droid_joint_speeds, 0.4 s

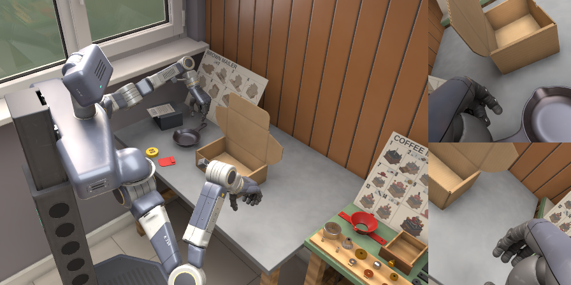R joints 80 62 -60 124 69 -94 13, 401 -286 182, 0 0 -100, 97 26 0, 35, tips 15 22 124, 21 71 126, 4 72 126, -13 72 122, -27 75 109. L joints 39 74 -50 34 87 -99 -74, 578 331 97, -16 -6 -99, -35 94 0, 28, tips 15 -17 124, 15 -75 125, 6 -43 74, -10 -40 66, -21 -39 60. Torso joints 447. Base. Camera -170 -1072 1175, 40 68 -61, 86 -51 1

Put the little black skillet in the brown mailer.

[0.00, 0.00, 0.00, 0.00, 0.00, 0.00, 0.00, 0.64, 0.000, 0.000, 0.000, 0.000, 0.000, 0.000, 0.000, 0.000, 0.000, 0.000, 0.000, 0.000, 0.000, 0.000, 0.000, -0.02, -0.11, -0.01, -0.10, -0.06, 0.10, -0.14, 0.79, 0.002, -0.001, -0.001, 0.002, -0.001, -0.001, 0.000, 0.001, 0.000, -0.001, 0.000, -0.003, -0.001, 0.001, 0.001, 0.000, 0.000, 0.000, 0.000]
